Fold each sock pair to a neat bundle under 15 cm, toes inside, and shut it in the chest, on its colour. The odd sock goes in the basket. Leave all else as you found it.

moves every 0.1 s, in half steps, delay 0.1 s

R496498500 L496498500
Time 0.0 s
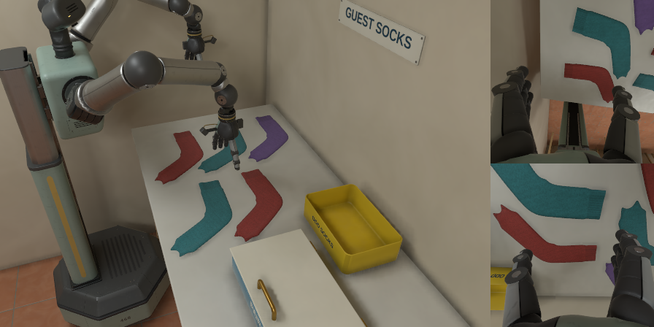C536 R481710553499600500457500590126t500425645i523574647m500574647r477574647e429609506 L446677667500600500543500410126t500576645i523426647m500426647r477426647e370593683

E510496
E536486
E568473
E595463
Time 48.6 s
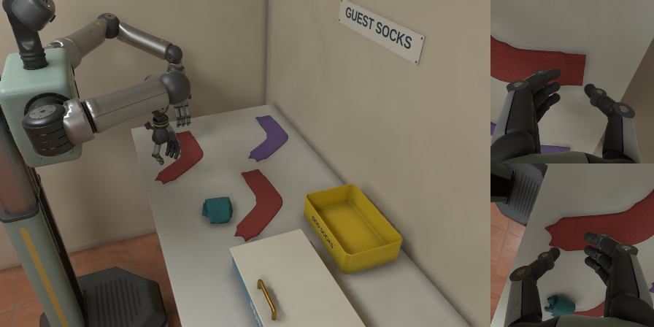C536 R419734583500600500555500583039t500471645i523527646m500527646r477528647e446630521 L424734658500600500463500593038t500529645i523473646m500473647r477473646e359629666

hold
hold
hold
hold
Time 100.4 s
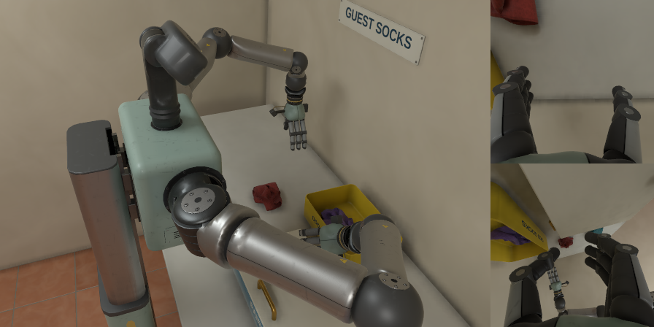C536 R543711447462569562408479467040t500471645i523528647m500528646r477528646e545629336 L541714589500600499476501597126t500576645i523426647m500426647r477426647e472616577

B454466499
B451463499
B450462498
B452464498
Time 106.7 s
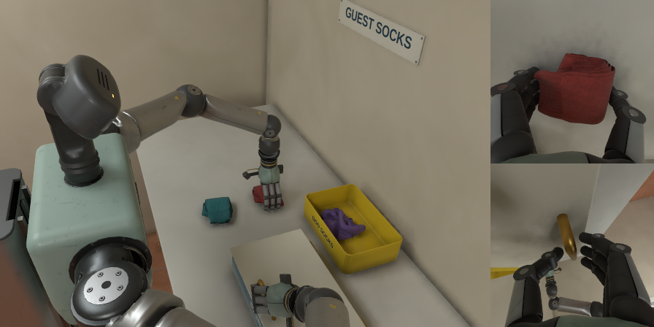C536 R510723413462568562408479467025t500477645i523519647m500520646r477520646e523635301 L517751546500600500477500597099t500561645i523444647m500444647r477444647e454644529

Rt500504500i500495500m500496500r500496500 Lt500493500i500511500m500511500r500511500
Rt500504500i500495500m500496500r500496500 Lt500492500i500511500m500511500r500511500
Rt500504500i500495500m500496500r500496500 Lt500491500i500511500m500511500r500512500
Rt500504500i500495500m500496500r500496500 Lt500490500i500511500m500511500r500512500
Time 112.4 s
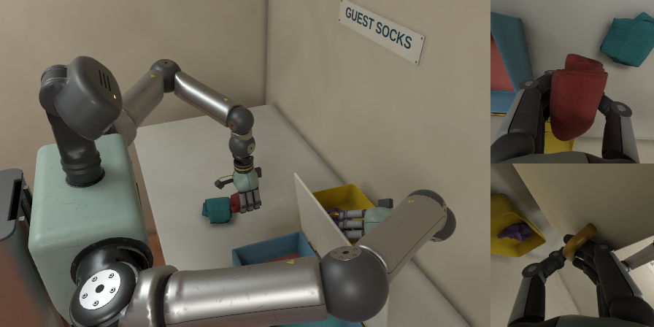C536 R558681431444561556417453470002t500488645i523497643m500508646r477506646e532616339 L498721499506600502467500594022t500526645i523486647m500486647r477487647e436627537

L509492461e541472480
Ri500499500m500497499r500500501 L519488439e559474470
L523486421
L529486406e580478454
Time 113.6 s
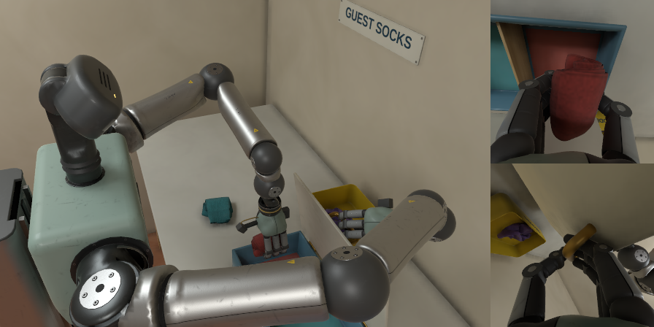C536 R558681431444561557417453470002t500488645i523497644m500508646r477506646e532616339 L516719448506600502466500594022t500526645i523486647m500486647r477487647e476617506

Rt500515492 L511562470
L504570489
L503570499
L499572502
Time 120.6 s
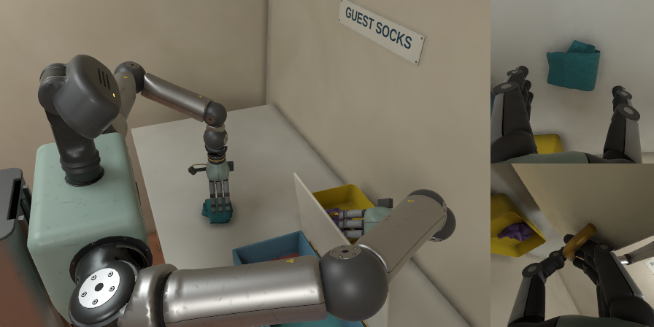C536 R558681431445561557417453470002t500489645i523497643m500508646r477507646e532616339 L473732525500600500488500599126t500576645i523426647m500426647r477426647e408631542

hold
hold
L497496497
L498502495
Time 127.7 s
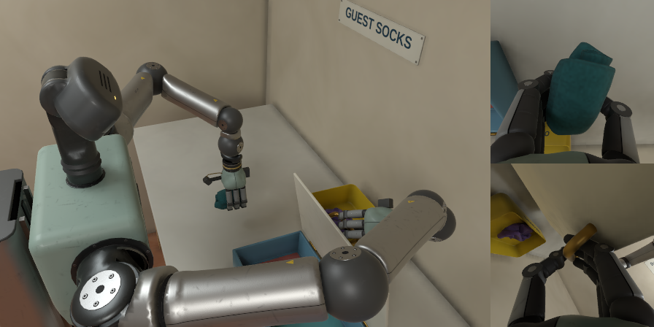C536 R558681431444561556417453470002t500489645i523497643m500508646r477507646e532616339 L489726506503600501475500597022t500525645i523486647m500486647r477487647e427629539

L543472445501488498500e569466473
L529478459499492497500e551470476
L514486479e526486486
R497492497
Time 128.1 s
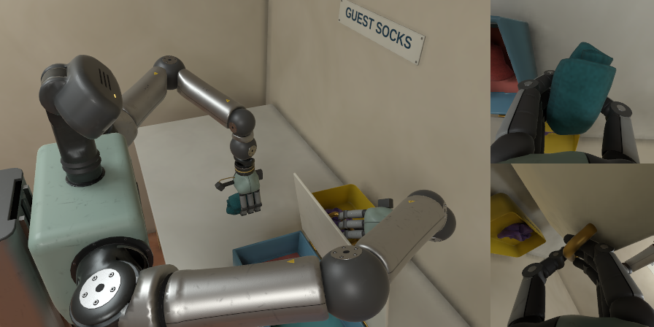C536 R559681431444561557417453470002t500489645i523497643m500508646r477507646e532616339 L499720495505600502467500594022t500525645i523486647m500486647r477487647e440623535

hold
hold
hold
hold
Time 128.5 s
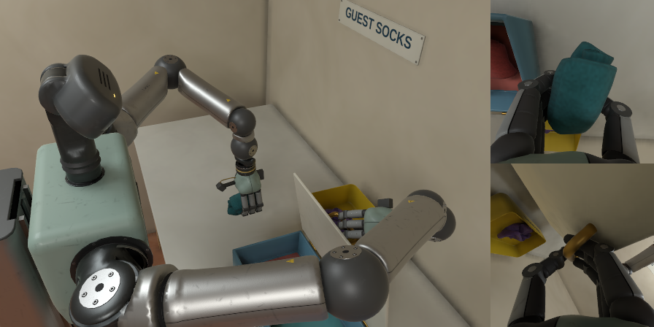C536 R558681431444561557417453470002t500489645i523497643m500508646r477507646e532616339 L500720494506600501467501594022t500525645i523486647m500486647r477487647e441623534

L496500499
hold
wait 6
L502494482
L509492461
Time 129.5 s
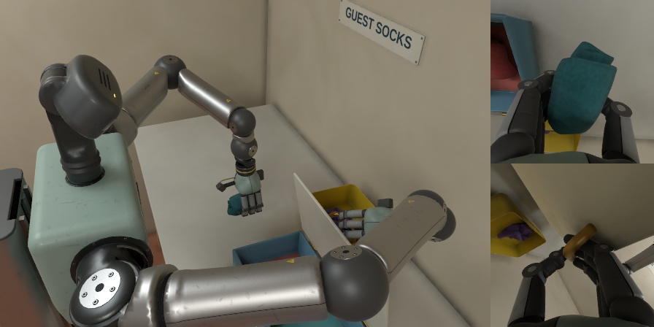C536 R558681431444561557417453470002t500489645i523497643m500508646r477507646e532616339 L499720494506600501467501594022t500525645i523486647m500486647r477487647e441623535

L517492438
L525492422
L530492409498500499500e576486452
L531494401496500499500e578472441
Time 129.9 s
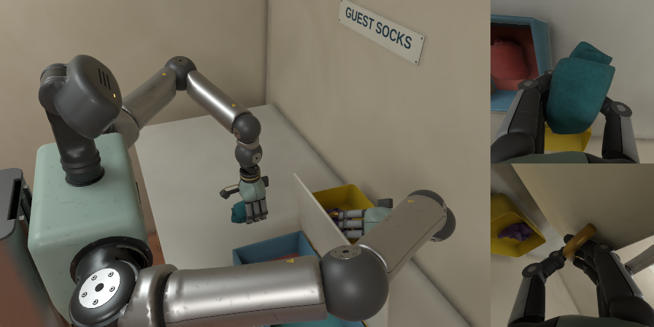C536 R558681431444561556417453470002t500489645i523497643m500508646r477507646e532616339 L504719483506600502467500594022t500525645i523486647m500486647r477487647e451622529

L531494399e578476436
L531494401496500499500e571492436
L531494401494500498500e564502438
L531494401e560502436
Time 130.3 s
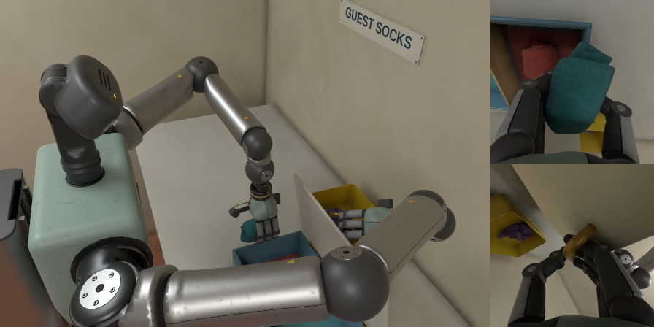C536 R558681431444561557417453470002t500489645i523497643m500508646r477507646e532616339 L511718462506600499467503594022t500525645i523486647m500486647r477487647e467618516

L531494401497500497500e558504431
L531496401496500499500e555510428
L531496401496500499500e549508426
L531494401494500498500
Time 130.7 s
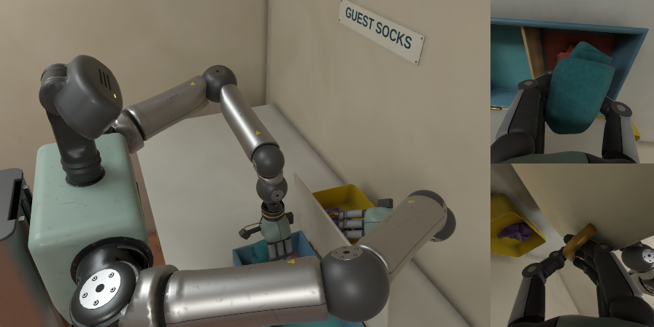C536 R558681431444561557417453470002t500489645i523497643m500508646r477507646e532616339 L519718440507600497467505594022t500525645i523486647m500486647r477487647e480618501

L531494401
L530494402496500499500
L531496401495500496500
L529498404e526506414
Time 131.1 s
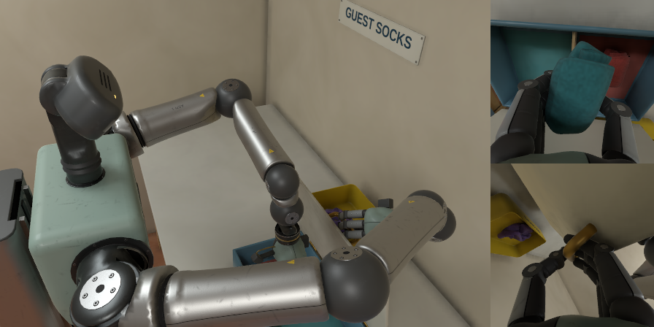C536 R559681431444561557417453470002t500489645i523497643m500508646r477507646e532616338 L526717419508600494467508594022t500525645i523486647m500486647r477487647e489620484

L527510412496500499500
L525526422496500499500
L518546449
L509558474
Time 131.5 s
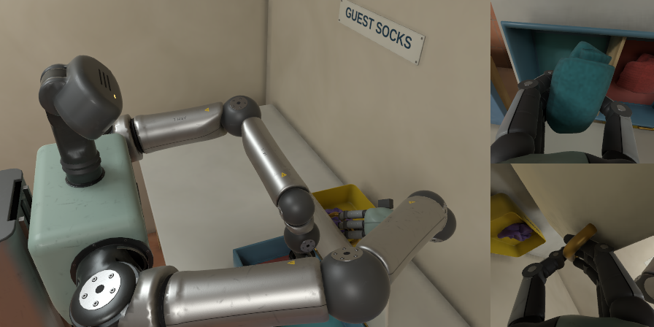C536 R558681430444561557417453470002t500489645i523497643m500508646r477507646e532616338 L533720399509599492467511594022t500525645i523486647m500486647r477487647e493624466

L503568491
L503570499
L499570502
L499564502499500497500
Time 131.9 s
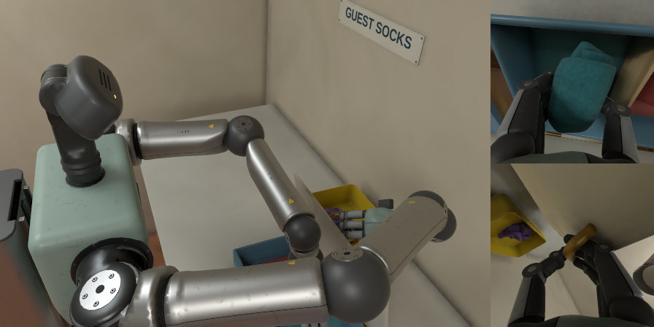C536 R559681430445561557417453470002t500489645i523497643m500508646r477507646e532616338 L536735396509599491467511594022t500525645i523486647m500486647r477487647e495633460

L499548502
L497534501
L497516501
hold
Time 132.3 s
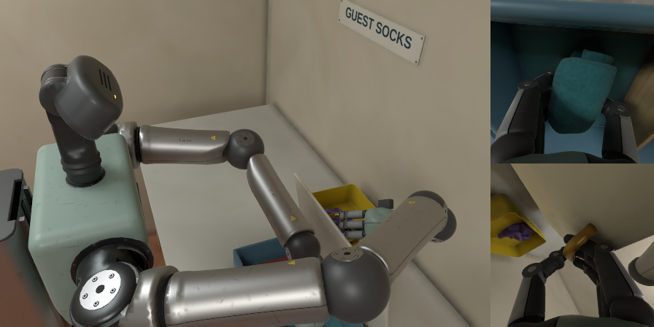C536 R559681430445561557417453470002t500489645i523497643m500508646r477507646e532616338 L536746396510599491467512594022t500525645i523486647m500486647r477487647e495641459

hold
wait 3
L495496502
hold
hold
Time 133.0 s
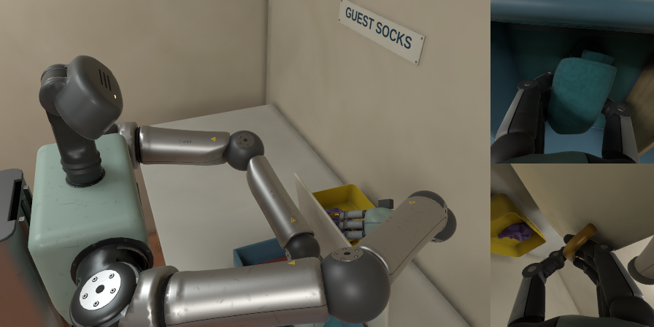C536 R559681430444561557417453470002t500489645i523497643m500508646r477507646e532616338 L536747396510599491467512594022t500525645i523486647m500486647r477487647e495642459

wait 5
L497496501t500499500m500501500
Lt500508501i500489502m500489502r500488502
L496494501t500526502i500467503m500468503r500468503
Lt500535500i500458501m500456500r500456500
L497494501t500532499i500465499m500463498r500463498
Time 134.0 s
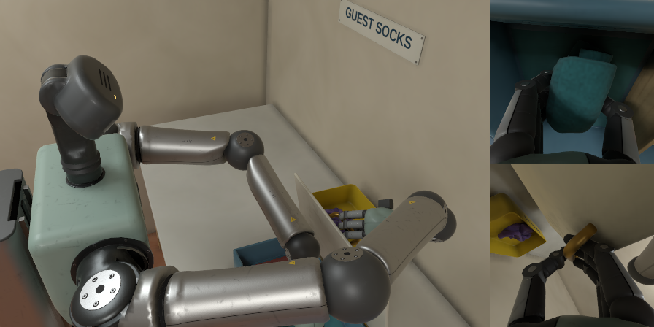C536 R559681430444561557417453470002t500489645i523497643m500508646r477507646e532616338 L536746396510599491467512594040t500533646i523475649m500475649r477475649e495641459

Li500478496m500478496r500477496
Li500489497
L495496502
L495494502t500502499
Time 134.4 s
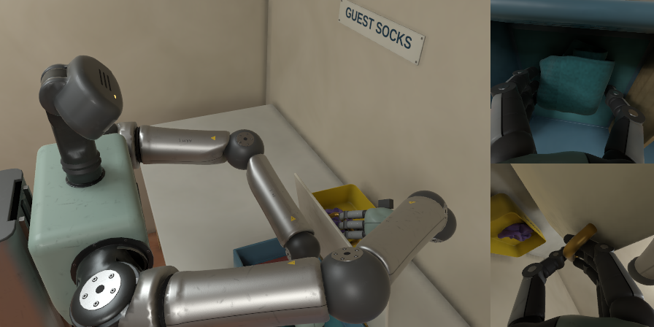C536 R559681430444561557417453470002t500489645i523497643m500508646r477507646e532616338 L536746396510599491467512594106t500563646i523439647m500439647r477439647e495641459

hold
L497494501
hold
hold
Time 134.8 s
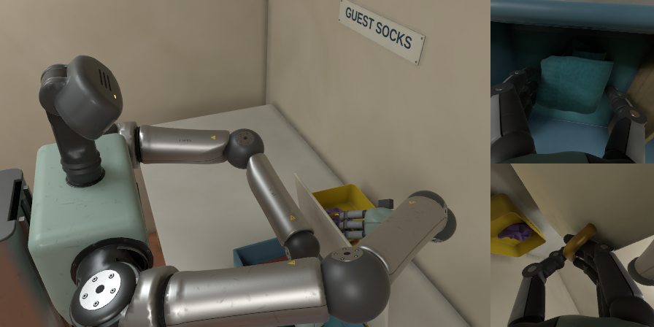C536 R559681430444561557417453470002t500489645i523497643m500508646r477507646e532616338 L536745396510599491467512594109t500564645i523437646m500437646r477437646e495641459

L496496501
L496494501
hold
L497494501
L497492501
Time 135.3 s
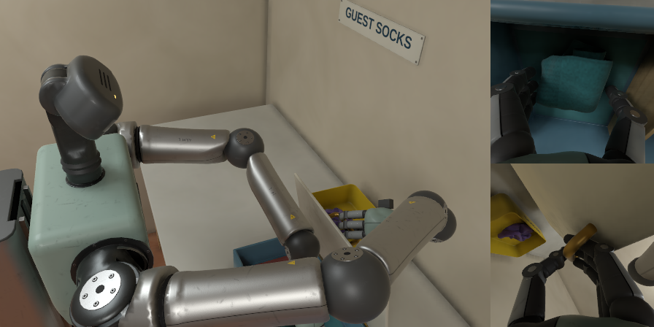C536 R559681430444561557417453470002t500489645i523497643m500508646r477507646e532616338 L536745396510599491467512594109t500564645i523437646m500437646r477437646e495640460

L495478502
L492462504
L492442506
L488430509
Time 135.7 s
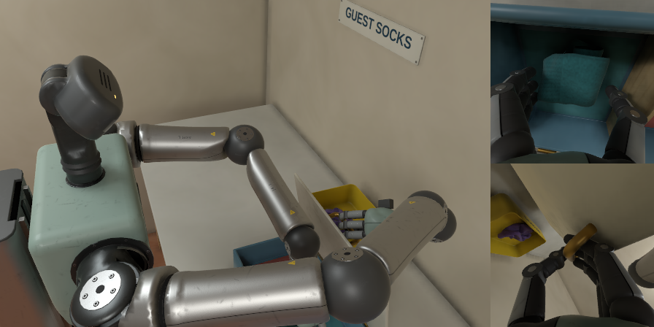C536 R559681430444561557417453470002t500489645i523497643m500508646r477507646e532616338 L536741397510599491467512594109t500564645i523437646m500437646r477437646e495638461

L488422511
L486424514
L481434531
L473444552502500501500e487460549
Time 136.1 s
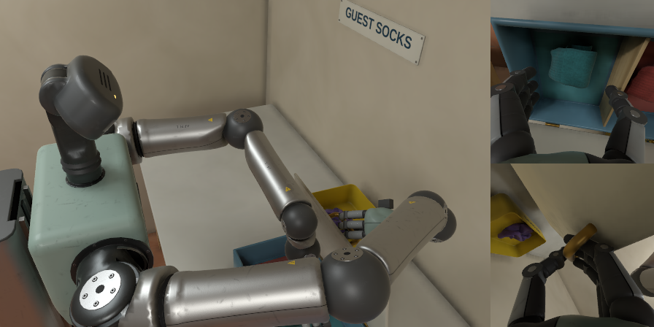C536 R559681430444561557417453470002t500489645i523497643m500508646r477507646e532616338 L534725399510599491467512594109t500564645i523437646m500437646r477437646e494629466

L469466576504500501500e482466564
L466486590504500501500
L464496597503500503500
L464498597503500503500
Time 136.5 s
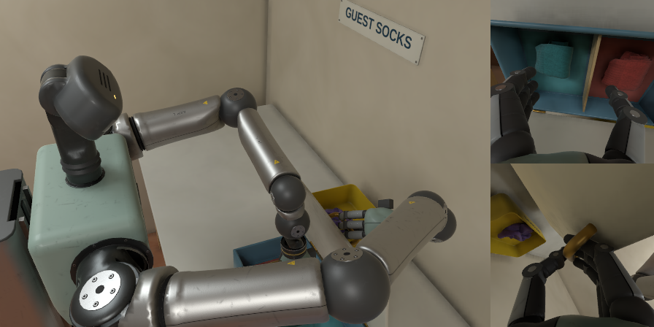C536 R559681430444561557417453470002t500489645i523497643m500508646r477507646e532616338 L528718413510599493467510594109t500564645i523437646m500437646r477437646e490622480

L464498597504500501500
L464498597504500501500
L462498597504500501500e457492570
L462498597506500502500e453490566
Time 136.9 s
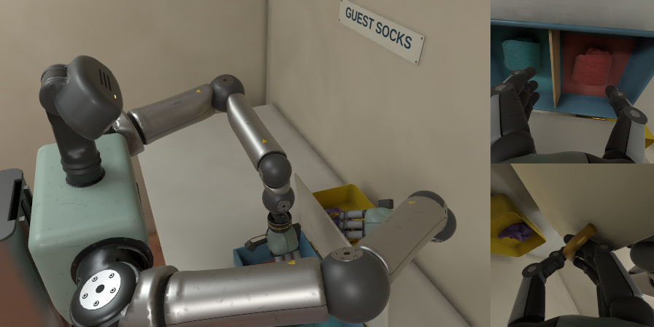C536 R559681430445561557417453470002t500489645i523497643m500508646r477507646e532616338 L521718434508600495467508594109t500564645i523437646m500437646r477437646e482622499

L464498597e447492566
L464498597504500501500
L464498597504500501500
L464498597504500501500
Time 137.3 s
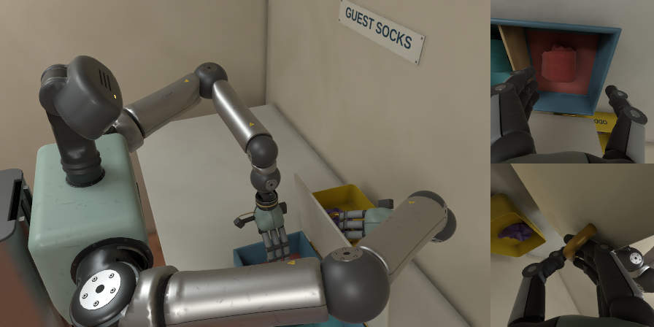C536 R559681430445561557417453470002t500489645i523497643m500508646r477507646e532616338 L512718458507600498467505594109t500564645i523437646m500437646r477437646e466620517

L464498597506500502500
L462498597e435498547
L462496595504500501500
L466492592
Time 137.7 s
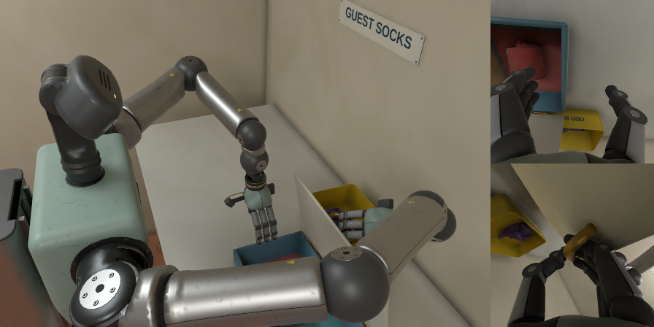C536 R559681430444561557417453470002t500489645i523497643m500508646r477507646e532616338 L506718477506600500467502594109t500564645i523437646m500437646r477437646e455620526

L468490584502498501500
L471488570
L478488552502500501500
L484490533
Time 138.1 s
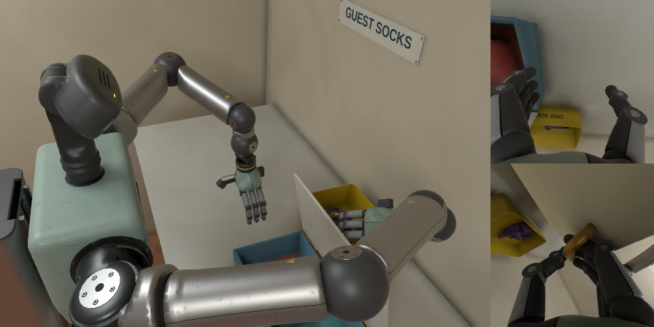C536 R559681430445561557417453470002t500489645i523497643m500508646r477507646e532616338 L499716495506600501466501594109t500564645i523437646m500437646r477437646e439621535

L493494514
hold
hold
hold
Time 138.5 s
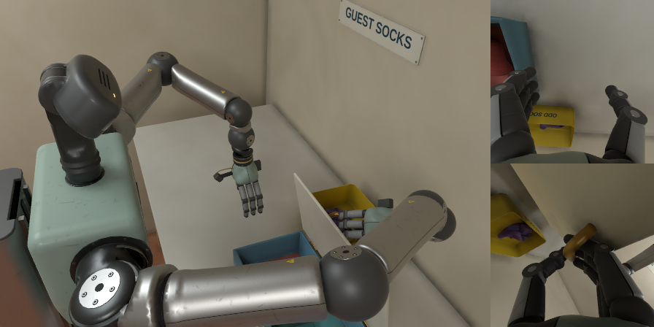C536 R559681431445561557417453470002t500489645i523497643m500508646r477507646e532616338 L497715499505600502466500594109t500564645i523437646m500437646r477437646e435621536

hold
hold
L497498497
hold
hold
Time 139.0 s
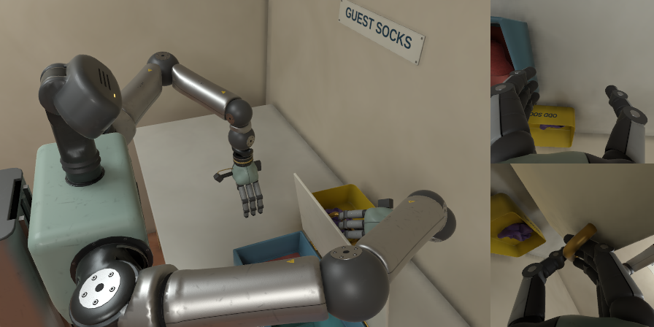C536 R559681431445561557417453470002t500489645i523497643m500508646r477507646e532616338 L497715499505600502466500594109t500564645i523437646m500437646r477437646e436621536

hold
R486494493
R474496489499500496500
R459496484503500492500
R444500478503500491500
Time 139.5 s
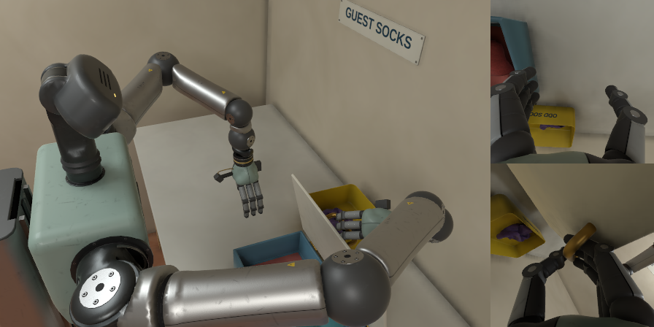C536 R556681430445561557417453470002t500489644i523497643m500508646r477507646e531616335 L498715499505600502466500594109t500564645i523437646m500437646r477437646e436621536

R433506474504500489500
R425512472502500488500
R423518471502500488500
R425526472504500489500
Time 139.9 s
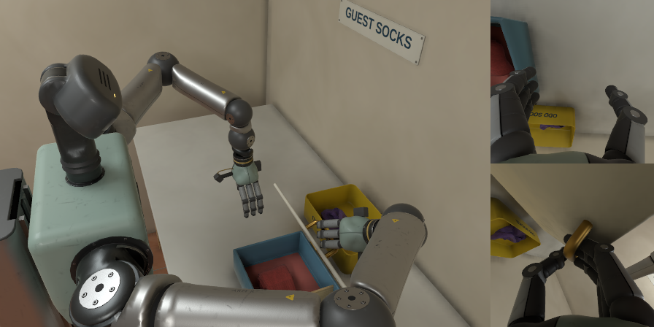C536 R544683425450564558413461469002t500489644i523497643m500508646r477508647e529617320 L498715499505600502466500594109t500564645i523437646m500437646r477437646e436621536

R428534475504500489500
R430540475503500491500t500515492m500498499r500496499
R435546475503498491500
R437554476503498492500m500497499r500494498e490522475
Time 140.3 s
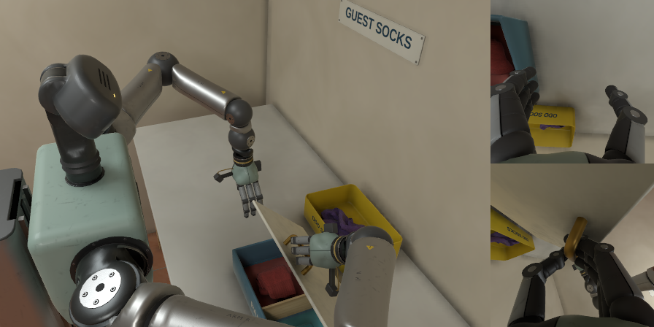C536 R529691420456566561410469468002t500489644i523497643m500509647r477510648e525622307 L498715499505600502466500594109t500564645i523437646m500437646r477437646e436621536

R442560478501500492500e492520480
R446566479500500494500e495528483
R455564482502500494500e499532491 Le506494494
R463562485501500496500t500513493r500492497e500530494
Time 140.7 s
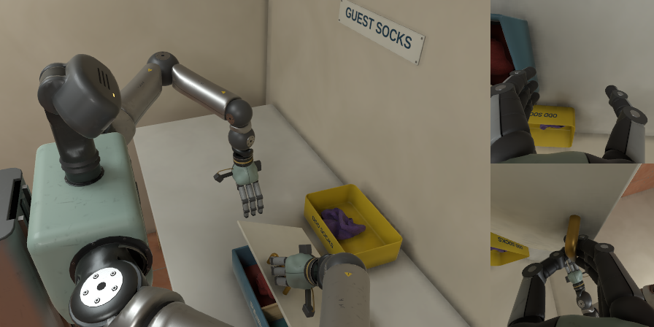C536 R517705416460567562409476467002t500490644i523497643m500509647r477511648e523629301 L497715499505600502466500594109t500564645i523437646m500437646r477437646e436620536

R470554488e503526499
R476550490499500497500e506520502
R482542491r500490496 L498498499
R486536493
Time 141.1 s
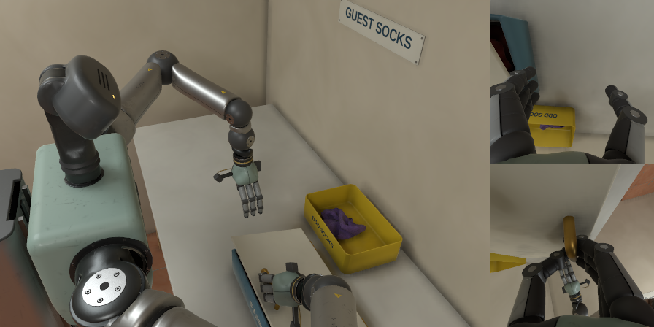C536 R512715414461568563408479466000t500491643i523496643m500509647r477512648e523632301 L497715499505600502466500594109t500564645i523437646m500437646r477437646e436620536

R487532493
R490524492498502499500t500512494i500504502m500496498r500488495
R492516493
hold
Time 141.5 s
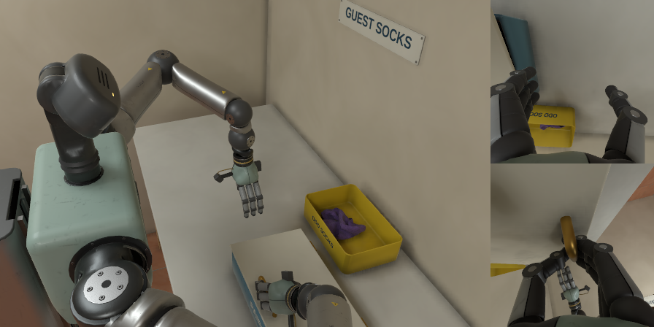C536 R510721413463568563408480467000t500491643i523494642m500509647r477512648e523635301 L498715499505600502466500594109t500564645i523437646m500437646r477437646e436620536

Ri500505503
hold
R495508496t500509496i500504502m500497498r500490496
R495506496t500503499i500501501m500499500r500497499
Rt500499500i500501500m500501500r500501500
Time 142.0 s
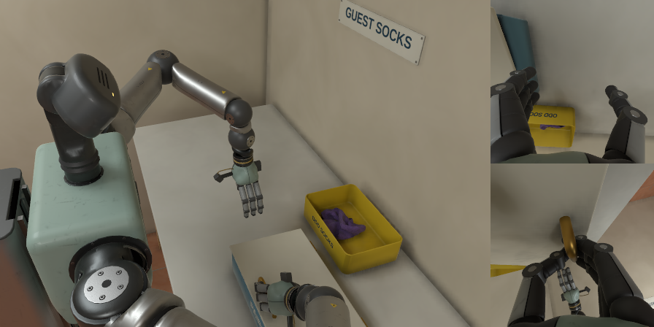C536 R510722413463568563408480467000t500491643i523494641m500509647r477512648e523635301 L498715499505600502466500594109t500564645i523437646m500437646r477437646e436620536

R498500495
R498500495499500502500i500502500m500501500r500501500
R499500496t500500499
R499498496t500498499i500504500m500503499r500503499
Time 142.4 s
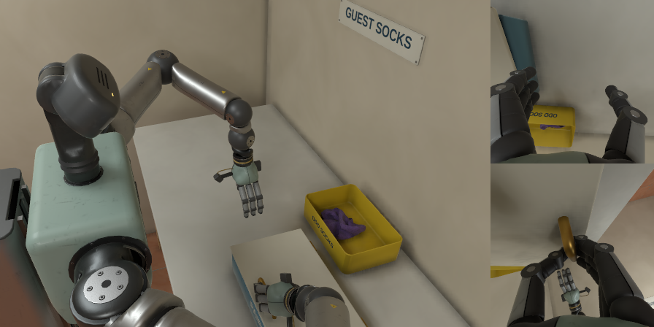C536 R510722413462568563408479467005t500488644i523495641m500510647r477513648e523636301 L497715499505600502466500594109t500564645i523437646m500437646r477437646e436620536

R499498496t500493500i500511502m500508499r500506499
R499496496t500487501i500521504m500513499r500508499
R501496496t500483501i500523504m500515499r500510499
R501496496t500485501i500521503m500512500r500510500
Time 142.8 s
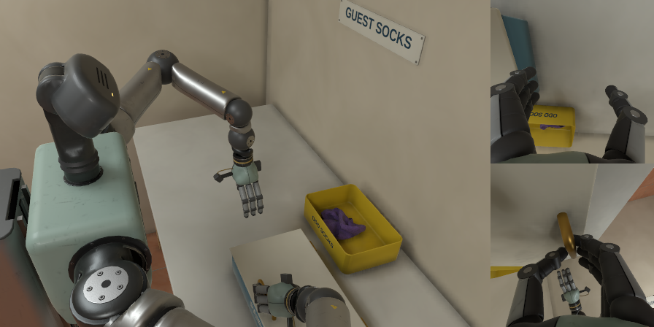C536 R510722412462568563408479467018t500482644i523506643m500517646r477518647e523635301 L497715499505600502466500594109t500564645i523437646m500437646r477437646e436620536

R506488489t500487501i500517502m500510501r500511500
R510478478t500491500i500513501m500507501r500509500
R514468471t500495500
R516460465t500499500m500502500
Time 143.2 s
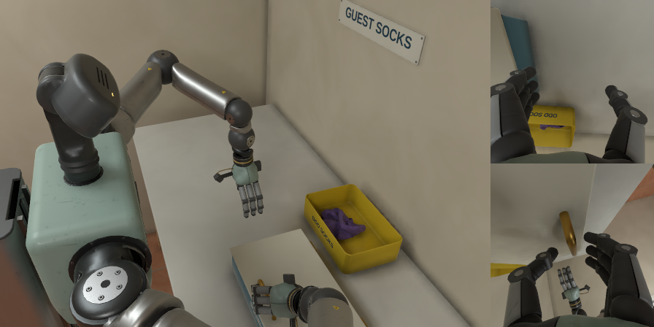C536 R512719410462568562408479467047t500466645i523528647m500531647r477530647e521634298 L498715499505600502466500594109t500564645i523437646m500437646r477437646e436620536

R519454464i500502500
R518450466
R520440462
R521432459e470472470
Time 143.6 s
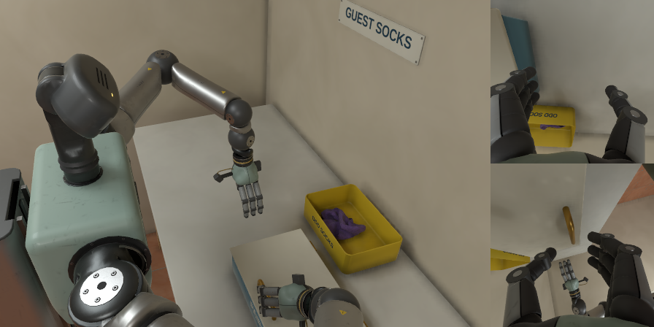C536 R516710403462568563408479467050t500465645i523532647m500533647r477533647e516630291 L497715499505600502466500594109t500564645i523437646m500437646r477437646e436620536

R522432461e473474469
R518442466e478482478
R512458477
R507474486
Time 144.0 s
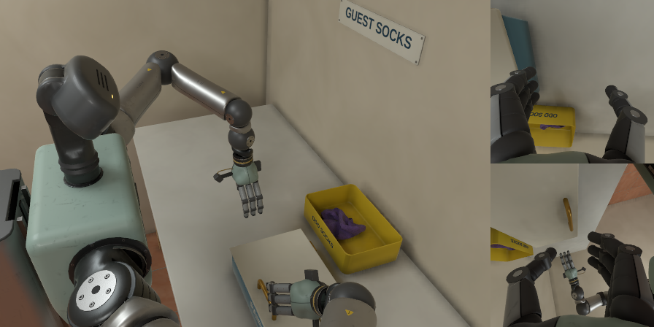C536 R521696395462568563408479467050t500465645i523532647m500533647r477533647e510625284 L497715499505600502466500594109t500564645i523437646m500437646r477437646e436620536

R503488492
hold
hold
hold
